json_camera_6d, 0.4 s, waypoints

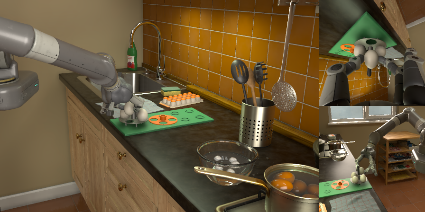R -121 4 1365, 22 44 87, -95 -11 30, 37, tips 0 -33 176, 30 102 174, 0 28 178, -30 103 174. Base. Camera 514, 1 -95 -30
{"arm": {"position": [-0.121, 0.004, 1.365], "rotation": [-0.232, 0.890, -0.394, -0.947, -0.113, 0.302], "gripper": 0.037, "thumb": [0.000, -0.033, 0.176], "index": [0.030, 0.102, 0.174], "middle": [0.000, 0.028, 0.178], "ring": [-0.030, 0.103, 0.174]}, "base": [0.000, 0.000, 0.000]}

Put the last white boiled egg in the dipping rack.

{"arm": {"position": [-0.121, 0.012, 1.364], "rotation": [-0.252, 0.886, -0.388, -0.936, -0.122, 0.330], "gripper": 0.022, "thumb": [0.000, -0.025, 0.174], "index": [0.030, 0.108, 0.170], "middle": [0.000, 0.016, 0.175], "ring": [-0.030, 0.109, 0.169]}, "base": [0.000, 0.000, 0.000]}
